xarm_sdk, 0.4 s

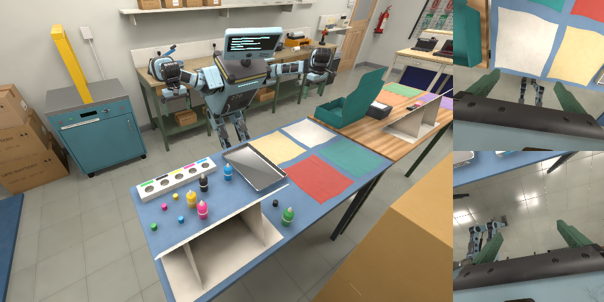R 302 -561 240, 0 0 -100, 0 -100 0, 110. L 574 156 259, 0 0 -100, 0 -100 0, 110. Base. Camera 1256 -853 740, -66 41 -63, 53 85 -1
right.set_servo_cartesian([302.3, -561.2, 239.7, 180.0, 0.0, 0.0])
right.set_gripper_position(850)
left.set_servo_cartesian([573.6, 156.5, 259.1, 179.9, 0.1, 0.0])
left.set_gripper_position(850)
base.move(0.0, 0.0, 0.0)

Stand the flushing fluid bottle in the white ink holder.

right.set_servo_cartesian([302.2, -560.4, 240.2, 179.9, 0.0, 0.0])
left.set_servo_cartesian([573.6, 157.3, 259.0, 179.8, 0.1, 0.0])
base.move(0.0, -8.0, 0.0)
